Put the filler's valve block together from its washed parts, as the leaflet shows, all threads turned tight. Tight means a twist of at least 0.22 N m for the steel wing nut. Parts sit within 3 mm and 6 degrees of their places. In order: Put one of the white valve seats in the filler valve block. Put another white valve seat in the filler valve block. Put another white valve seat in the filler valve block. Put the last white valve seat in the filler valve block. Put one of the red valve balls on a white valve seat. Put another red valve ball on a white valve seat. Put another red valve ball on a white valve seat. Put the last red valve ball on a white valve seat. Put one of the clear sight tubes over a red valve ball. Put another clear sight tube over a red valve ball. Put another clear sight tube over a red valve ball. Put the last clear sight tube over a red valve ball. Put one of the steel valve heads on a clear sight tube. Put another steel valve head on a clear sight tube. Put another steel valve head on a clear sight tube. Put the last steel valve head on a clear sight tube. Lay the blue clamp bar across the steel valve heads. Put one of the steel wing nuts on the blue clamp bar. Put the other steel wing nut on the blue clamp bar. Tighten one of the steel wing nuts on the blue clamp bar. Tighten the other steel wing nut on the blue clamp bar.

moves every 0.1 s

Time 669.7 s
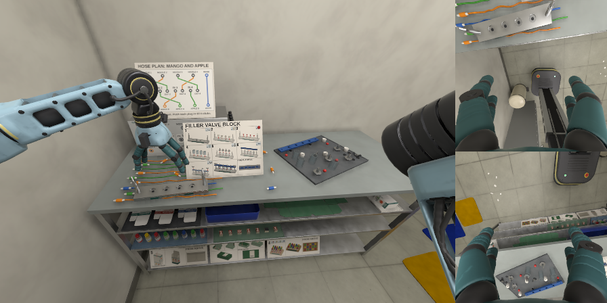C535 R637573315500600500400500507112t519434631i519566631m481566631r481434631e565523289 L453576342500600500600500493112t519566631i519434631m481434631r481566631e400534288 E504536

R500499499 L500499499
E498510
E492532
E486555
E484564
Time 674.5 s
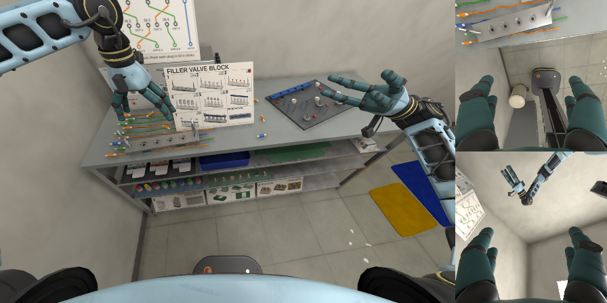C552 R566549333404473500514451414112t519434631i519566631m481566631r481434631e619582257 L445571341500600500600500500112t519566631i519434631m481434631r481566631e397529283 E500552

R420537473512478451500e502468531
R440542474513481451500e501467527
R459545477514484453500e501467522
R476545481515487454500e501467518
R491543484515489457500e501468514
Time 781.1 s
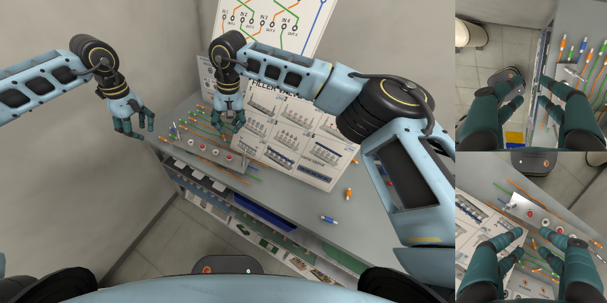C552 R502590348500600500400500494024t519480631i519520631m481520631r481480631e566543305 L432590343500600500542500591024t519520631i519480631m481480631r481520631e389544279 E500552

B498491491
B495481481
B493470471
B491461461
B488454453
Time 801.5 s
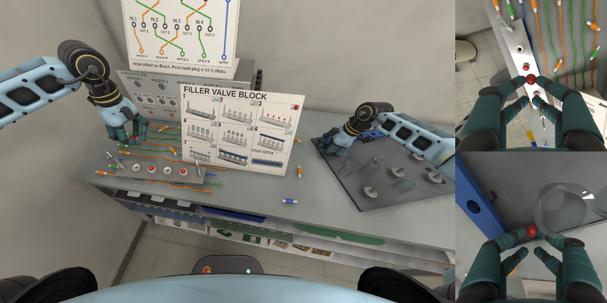C552 R606632357487598514476511403013t519487631i519516631m481512631r481488631e618562274 L430591335500600500542500591013t519514631i519485631m481489630r481509629e385545274 E500552

hold
hold
R500485499499500499500 L504498514500489500500
R499468498 L508496530500477500500
R496449496498501498500 L514494549500464500500
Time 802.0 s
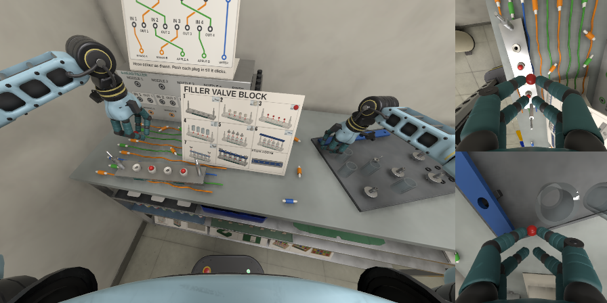C552 R606625356488598514476511403013t519487631i519516631m481510630r481489630e619560273 L432590342500600499526501597013t519514631i519485631m481489630r481509629e388544278 E500552

R491441490498499498500 L517493560500455500500
R478451475497492498500 L519493564501450500500
R464468459497483498500 L518493562502450501500
R454485447497473498500 L515494550502456501500
R450493443497465498500 L511495536502464501500
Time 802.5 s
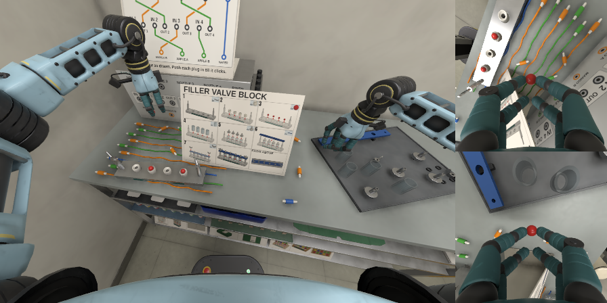C552 R592609341490599509499509400013t519487631i519516631m481510630r481489630e623555265 L440587368500600498456502590013t519514631i519485631m481489630r481509629e410542297 E500552

R447497442497461498500 L505497519502477501500
R445498445497460498500e503496494 L501499508
R439494458498460498500
R433488475498459498500
R429483495498459498500
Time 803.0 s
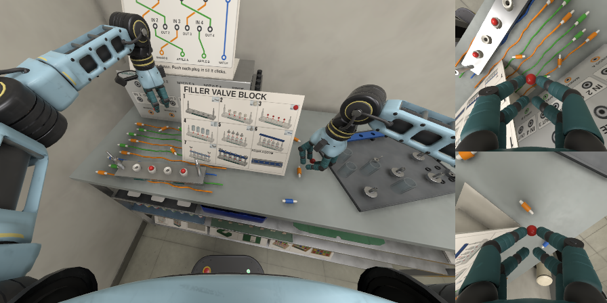C552 R565606324492600501558505419013t519487631i519516631m481510630r481489630e623554265 L441587373500600500443500582013t519514631i519485631m481489630r481509629e417542301 E500552

R428479511499459498500
R430477520500460498500e454493563
R431476524501460498500e446488558
R432476525501461498500
R432476525502461498500
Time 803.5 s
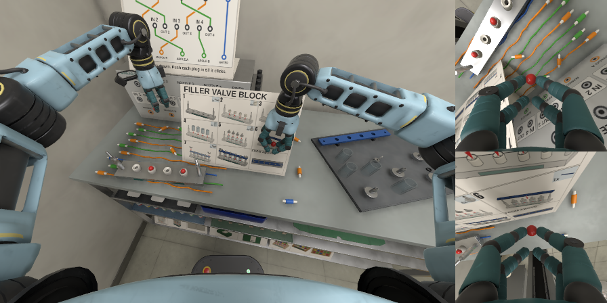C552 R534595333497600496595501469013t519487631i519516631m481510630r481489630e603550292 L441587372500600500443500582013t519514631i519485631m481489630r481509629e416541300 E500552

R435477524503460499500
R440479522503461499500
R452483518503466500500 L501499498
R465487512503473500500
R481492507503483500500
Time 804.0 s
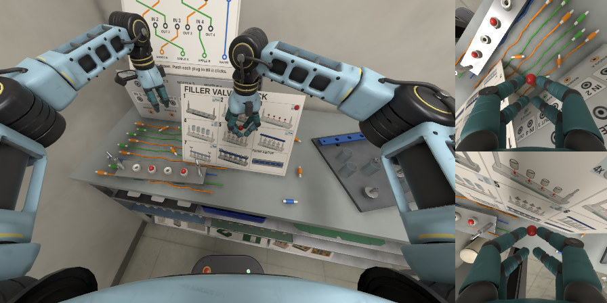C552 R512588342501600498598500521013t519487631i519516631m481510630r481489630e578545303 L441587372500600500443500582013t519514631i519485631m481489630r481509629e417541300 E500552

hold
hold
R502500499501500501500
R501500499
hold
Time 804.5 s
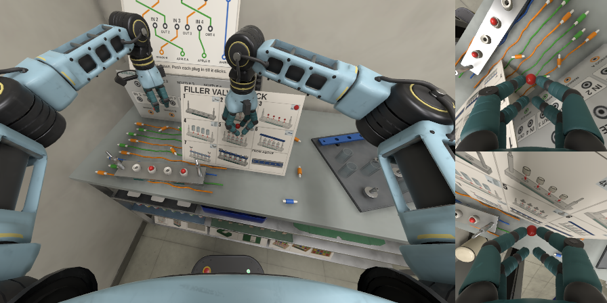C552 R511587343500600500597500525013t519487631i519516631m481510630r481489630e576545304 L441587372500600500443500582013t519514631i519485631m481489630r481509629e417541300 E500552

hold
B499501504
B498503517
B495505533
B493507548
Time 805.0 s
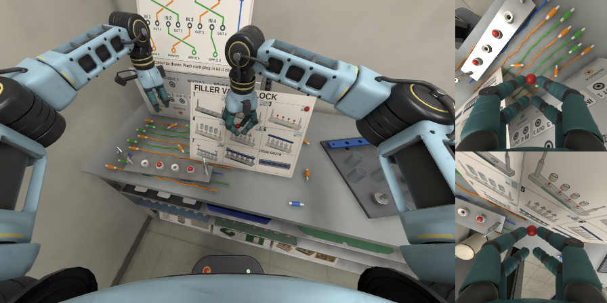C552 R510587342500600500597500525013t519487631i519516631m481510630r481489630e577545302 L441587372499600500443500582013t519514631i519485631m481489630r481509629e418541301 E500552

B491508559
B490509564
B490510563
B492509557
B493507546
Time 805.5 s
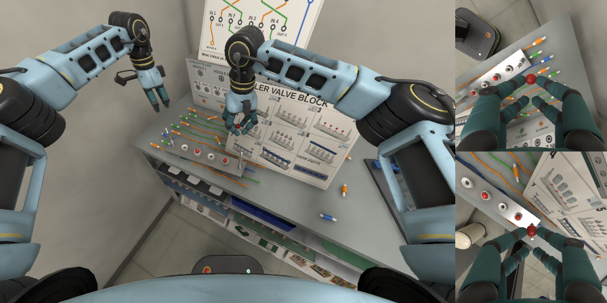C552 R511587343500600500597500525013t519487631i519516631m481510630r481489630e578545303 L441587372500600500443500582013t519514631i519485631m481489630r481509629e419541302 E500552

L503499499500500500500 B495504531
L503499499 B498502514
hold
hold
hold
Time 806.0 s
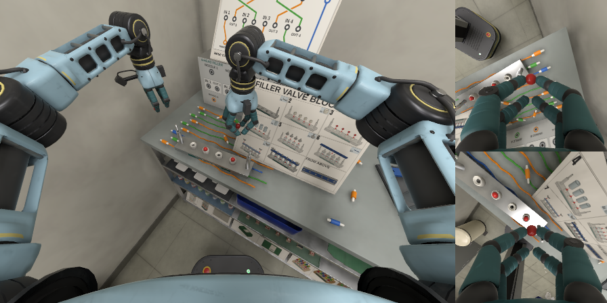C552 R511587343500600500597500525013t519487631i519516631m481510630r481489630e575545304 L441587372500600500443500582013t519514631i519485631m481489630r481509629e416541300 E500552

hold
hold
hold
hold
hold
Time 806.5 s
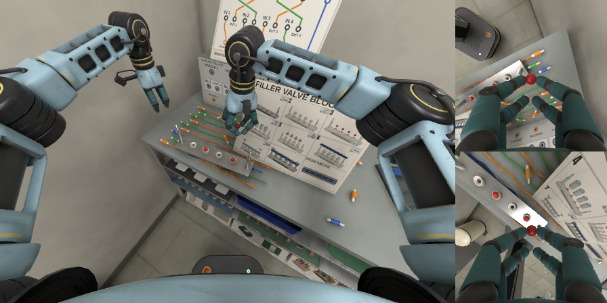C552 R511587343500600500597500525013t519487631i519516631m481510630r481489630e576545304 L441587372500600500443500582013t519514631i519485631m481489630r481509629e417541300 E500552

R490499499500501500500 L512499495
R478499498500503500500 L524499490
R467499498500504500500 L538499486
R463499498500505500500 L546500483
R467499498501505501500 L550500482
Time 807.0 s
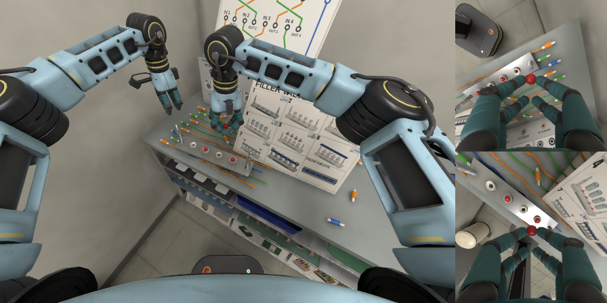C552 R499587343501600499598500520013t519487631i519516631m481510630r481489630e566544305 L455587368500600500443500582013t519514631i519485631m481489630r481509629e418541300 E500552

R475499498501504501500 L548500483
R486499498 L539499486
L529499490
L516499494
hold
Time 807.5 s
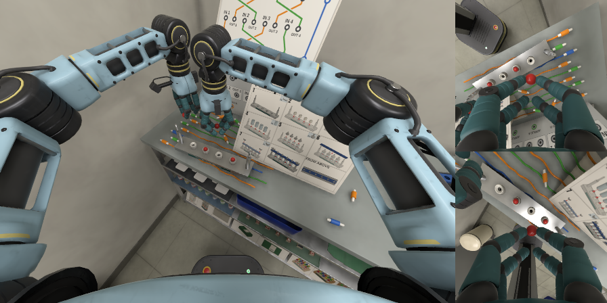C552 R493587342500600500599500517013t519487631i519516631m481510630r481489630e560544305 L468587363500600500443500582013t519514631i519485631m481489630r481509629e423541302 E500552

hold
hold
hold
hold
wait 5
R502499498
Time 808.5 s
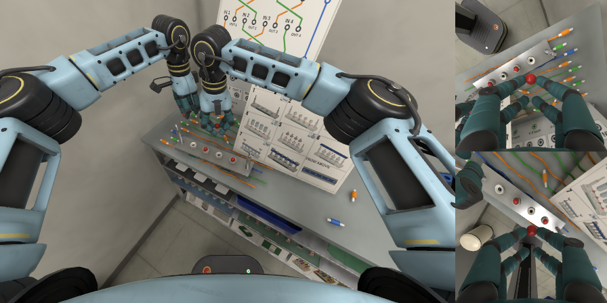C552 R494587342500600500599500517013t519487631i519516631m481510630r481489630e560544305 L469587363500600500443500582013t519514631i519485631m481489630r481509629e423541302 E500552

hold
hold
hold
R500512499 L501512498
R500526500500500499500 L501526499
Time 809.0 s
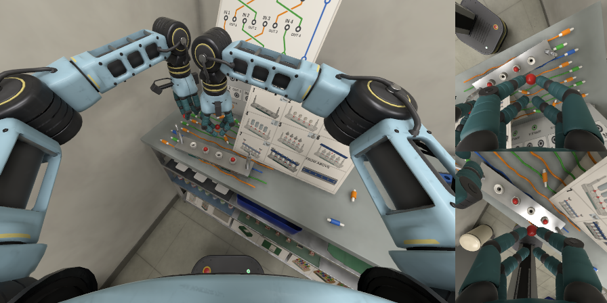C552 R494589342500600500599500517013t519487631i519516631m481510630r481489630e560544306 L469589363500600500443500582013t519514631i519485631m481489630r481509629e423541302 E500552

R500542500 L501541499500499500500
R499550501 L501549500
R500555499 L501555499
R500555499 L501556499
R501551498 L501551498
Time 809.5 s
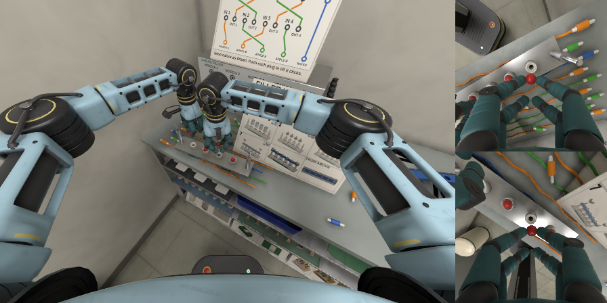C552 R493613343501600499599499517013t519487631i519516631m481510630r481489630e560554306 L469613364500600499443500582013t519514631i519485631m481489630r481509629e422551303 E500552

R501544498 L500544498
R501534498 L500533498501500500500
R501524499 L500523498
R501513499 L500513498
hold
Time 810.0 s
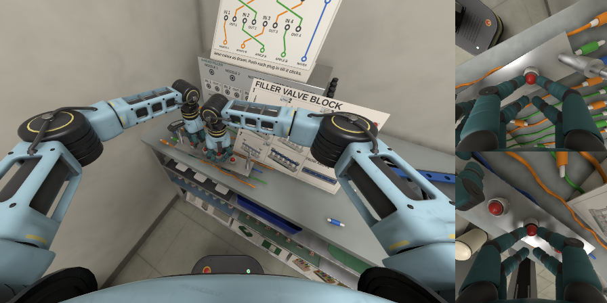C552 R493625343501600500599499517013t519487631i519516631m481510630r481489630e560561305 L469625363500600500443500582013t519514631i519485631m481489630r481509629e423558303 E500552

hold
hold
Rt500502500i500496499 Lt500498500i500504499
Rt499500500i500499500 Lt500501500i500501500
Rt500498500i500502500m500502500r500498500 Lt500502500i500498500m500498500r500502500
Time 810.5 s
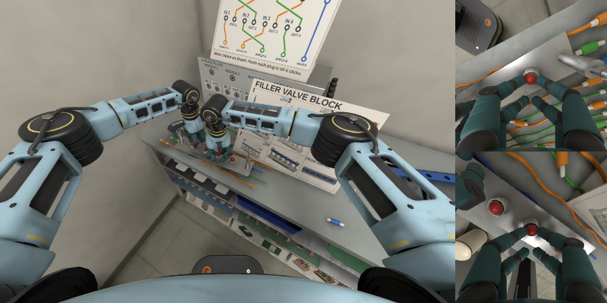C552 R493625343500600500599500517014t518487631i519517632m481510630r481489630e560561306 L469625364500600500443500582015t519515631i519484632m481489630r481509629e423558303 E500552

Rt500495500i500504500m500505500r500495500 Lt500504500i500496500m500495500r500505500
Rt500493500i500506500m500508501r500493501 Lt500505500i500495500m500493501r500508501
Rt500493500i500504499m500507501r500493501 Lm500493501r500508502
Ri500501499m500505501 L501499499r500506502
Rt500499500m500503501 Li500500499m500497501r500504501
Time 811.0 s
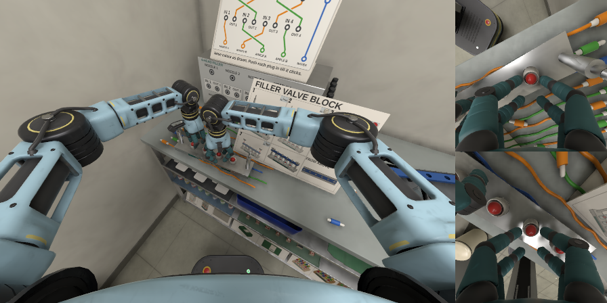C552 R494625343501600500599499517026t518479631i519521631m481518631r481482631e560561305 L469625364500600500443500582025t519520631i519479632m481482631r481518631e423558303 E500552

Rt500501500i500499500m500502500 Lr500503500
Rr500499500 Lr500502500
Rm500501500 Lm500499500
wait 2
R501495499 L500495498
R501490499500500501500 L500490498
R500483499 L500483499
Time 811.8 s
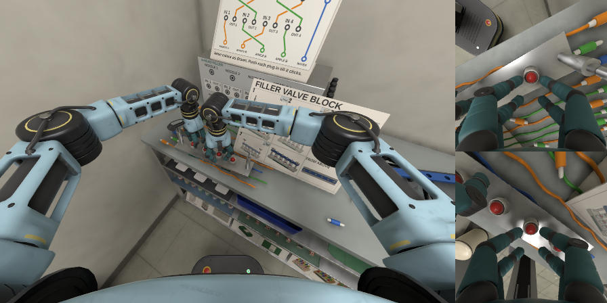C552 R494623343500600500599500517025t518480631i519520631m481520631r481480631e560561305 L469623363500600500443500582024t519521631i519480631m481480631r481520631e423557303 E500552

R500477498 L501477499
R501463499 L501463499
R502449499t500494500i500506500m500506500r500493500 L501450498t500505500i500494500m500494500r500506500
R504439498t500493500i500507500m500507500r500492500 L501440496t500507500i500493500m500493500r500508500
R508439495500502500500i500506500 L499439490500499500500
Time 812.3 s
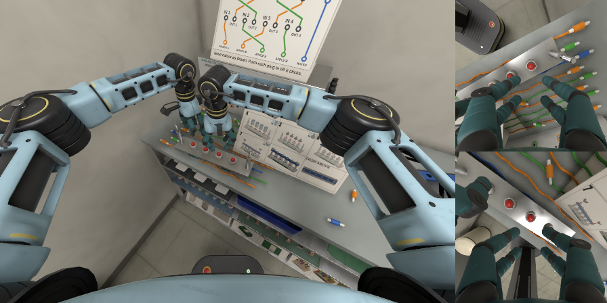C552 R494603343499600500599500517035t518474631i519525631m481525631r481475631e562552306 L469604363500600501442500582034t519526631i519475631m481475631r481525631e421550302 E500552

R519454492500513500500 L492449474499492500500
R528473490499526500500 L485464458499484500500r500501500e465481483
R527486491499541500500m500501500 L488479447499474500500e461489480
R520490493499551499500 L495489445499469500500e467494481
R513492494499557499500 L501495453499469500500e479497487
